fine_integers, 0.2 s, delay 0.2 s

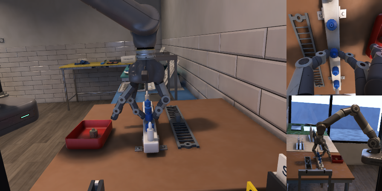R 578 213 70, 0 0 -100, -97 -25 0, 21, tips 0 -24 176, 30 107 170, 0 20 177, -30 107 170. Camera 799 -387 296, -35 90 -25, 93 35 -5
57811,21265,7003,24789,-19296,47,2085,0,-2406,17640,3034,10700,16986,0,2009,17652,-3034,10704,16965

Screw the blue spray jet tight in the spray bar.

57914,21284,7044,24793,-19292,51,512,0,-697,17295,3034,10730,16968,0,384,16936,-3034,10653,16958
